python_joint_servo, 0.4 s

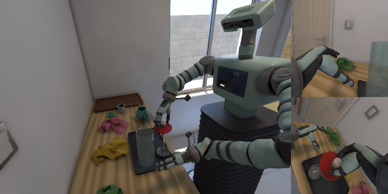R joints 66 20 -48 99 70 -107 81, 496 51 214, 1 1 -100, 90 43 1, 44, tips 13 11 105, 18 67 105, 4 67 105. L joints 66 53 -102 107 1 -95 -155, 552 183 121, 77 -43 -47, -63 -66 -42, 81, tips 13 10 103, 17 -89 104, 3 -90 106. Torso joints 286. Base. Camera 690 562 592, -20 -90 -39, -97 24 -6
right.servo_j([1.152, 0.343, -0.830, 1.726, 1.223, -1.874, 1.420])
right.gripper.move(0.044)
right.move_thumb(0.013, 0.011, 0.105)
right.move_index(0.018, 0.067, 0.105)
right.move_middle(0.004, 0.067, 0.105)
left.servo_j([1.155, 0.927, -1.782, 1.866, 0.017, -1.655, -2.706])
left.gripper.move(0.081)
left.move_thumb(0.013, 0.010, 0.103)
left.move_index(0.017, -0.089, 0.104)
left.move_middle(0.003, -0.090, 0.106)
torso.move(0.286)
base.move(0.000, 0.000, 0.000)

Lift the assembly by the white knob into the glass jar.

right.servo_j([1.154, 0.344, -0.829, 1.728, 1.226, -1.878, 1.422])
left.servo_j([1.379, 1.006, -2.049, 1.707, -0.498, -1.220, -2.634])
left.move_thumb(0.012, 0.010, 0.103)
torso.move(0.285)
